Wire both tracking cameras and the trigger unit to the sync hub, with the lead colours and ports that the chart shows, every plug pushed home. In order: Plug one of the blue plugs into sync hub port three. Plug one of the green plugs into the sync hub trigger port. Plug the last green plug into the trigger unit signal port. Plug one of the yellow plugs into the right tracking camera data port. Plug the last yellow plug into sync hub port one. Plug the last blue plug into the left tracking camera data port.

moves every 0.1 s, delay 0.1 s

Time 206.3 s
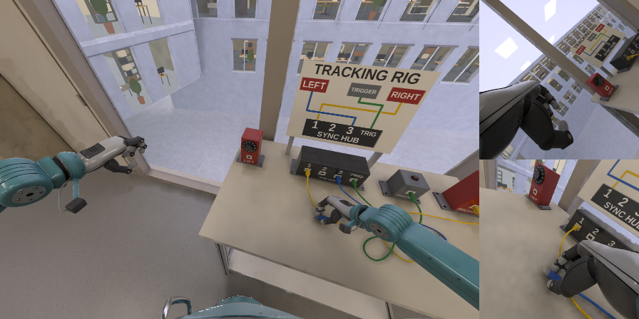C547 R577647322478598499497500600014t516531624i524560626m506560626e623586235 L429589337523582552451556433016t517475607i517432608m506457574e368553235 E500546

R500501500t500504499i500498499m500497499
Rt501511497i499495498m500494497
Rt502517495i498493497m499491497
Rt502518494i498492497m499491496
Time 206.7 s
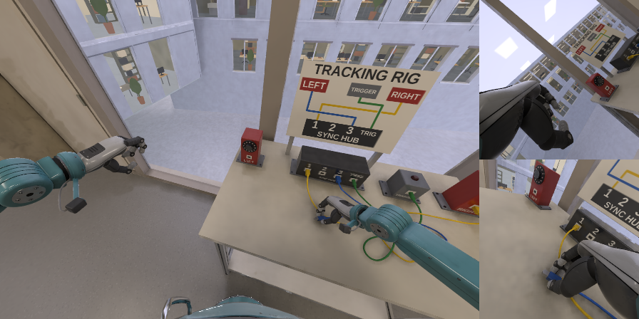C547 R577648322478598499497501600011t515532624i524557625m507558625e623586235 L429589337523582552451556433016t517475607i517432608m506457574e368553235 E500546

Rt501517495
hold
hold
R498492500t502522492i498489496m499489495
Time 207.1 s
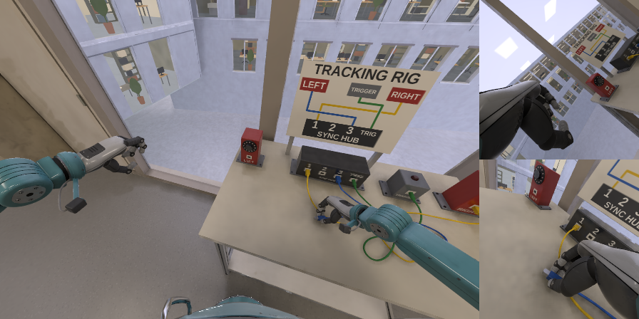C547 R577648322478598499497501600009t515533624i524557625m506558625e623586235 L429589337523582552451556433016t517475607i517432608m506457574e368553235 E500546

R496484501499501500500t502523491m499488494
R495482503498506502500t502520492i498490496m500489495
R494484505496511504500t502517495i498491497m500491497
R492486506495514505500
